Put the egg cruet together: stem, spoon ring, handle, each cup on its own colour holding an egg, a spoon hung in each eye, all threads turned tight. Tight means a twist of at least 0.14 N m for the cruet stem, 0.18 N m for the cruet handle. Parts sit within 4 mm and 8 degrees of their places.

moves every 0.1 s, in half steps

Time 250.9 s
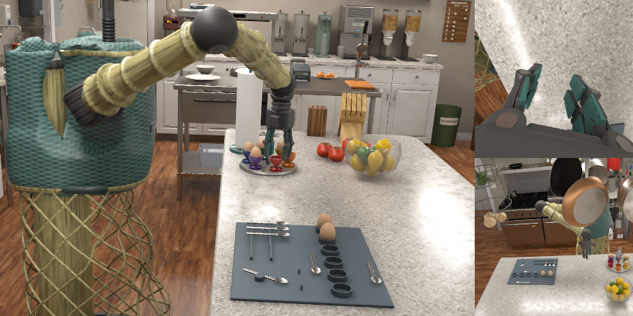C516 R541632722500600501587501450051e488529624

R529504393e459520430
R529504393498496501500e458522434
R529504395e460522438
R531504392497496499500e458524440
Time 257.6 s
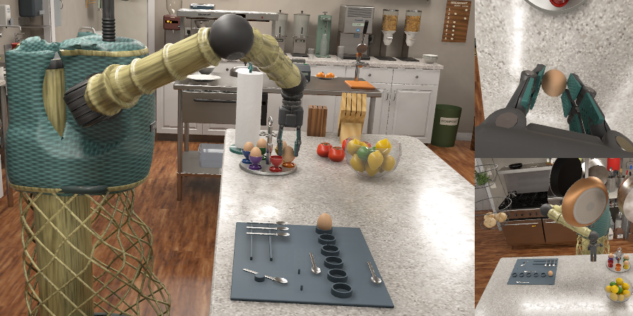C516 R550633739500600499600500494040e500534639

R482496608500490500500e532496582
R482494608502492499500e530498583
R481496606502492499500e527500584
R483498599502492499500e523502579
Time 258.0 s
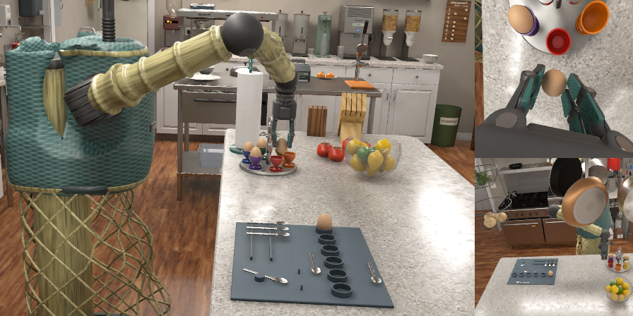C516 R546633762500600499600500501040e506533657

R487504585502492499500e520506571
R492516556e516510547
R496524525e512514523
R498518505
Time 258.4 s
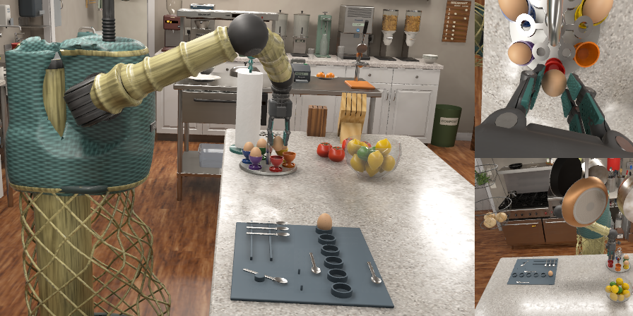C516 R544636775500600500600500504040e510535669

hold
R500500500
hold
R500504500
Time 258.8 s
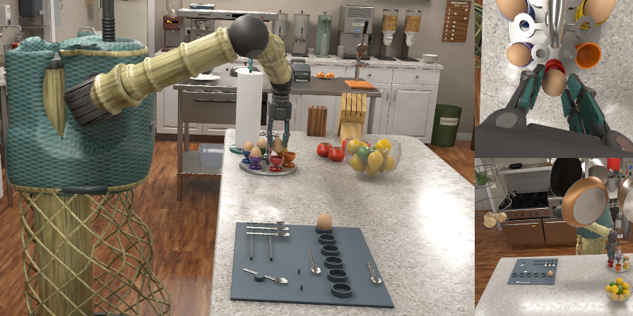C516 R544637776500600500600500504040e510536669

R500518500
R497536499500498500500
R497544499
R500542500e511524507
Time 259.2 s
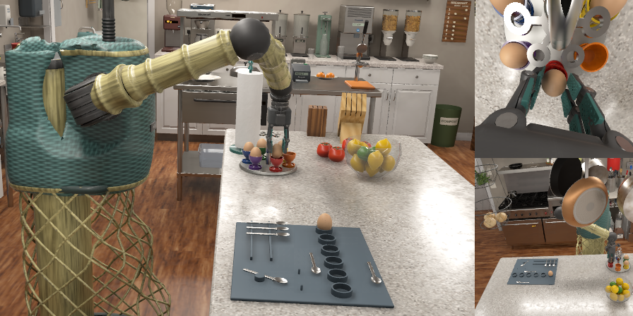C516 R544643775500600500600500505040e511538670

R500528500
R500514500
R500504500
hold
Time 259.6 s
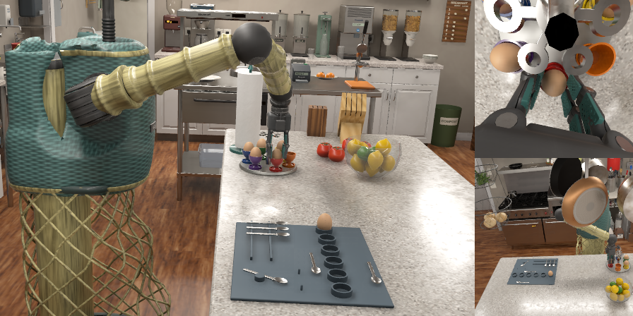C516 R544647775500600500600500505040e513541670

hold
R500502500498500501510
hold
hold
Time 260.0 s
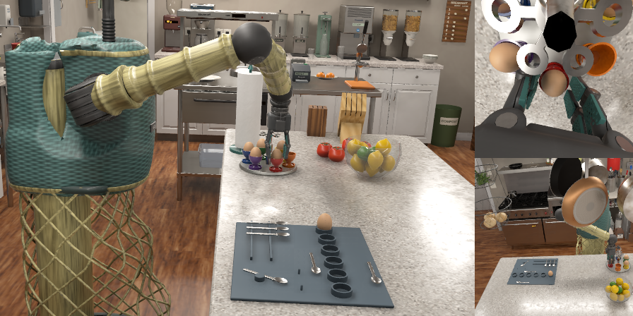C516 R544647775500600499600500505051e513541671

hold
hold
hold
R500482500
R502462493
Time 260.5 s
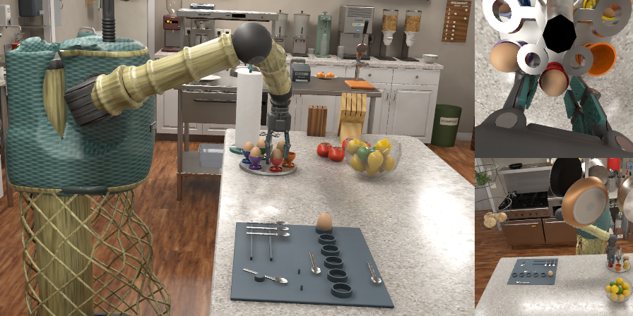C516 R544646775500600499600500505051e512540671

R504448469e484480461
R510448442
R518466416
R518488399501498502500e474498412
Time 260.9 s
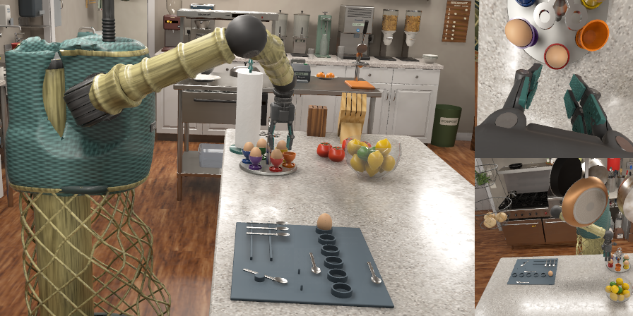C516 R546636764500600500600500505051e508535659

R518500392e474510405
R520502392500498500500e471510410
R520500392e466508414
R520500392e463506417
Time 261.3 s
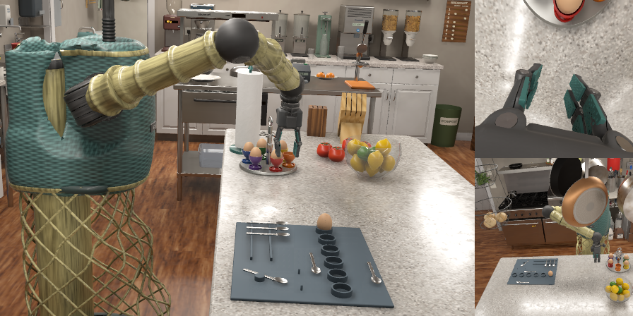C516 R551636740500600500600500507051e501537639

R520500392498498501500e462510420
R520500392498498501504e461510424
R520500392e460512425
R520498392500498500500e458516428
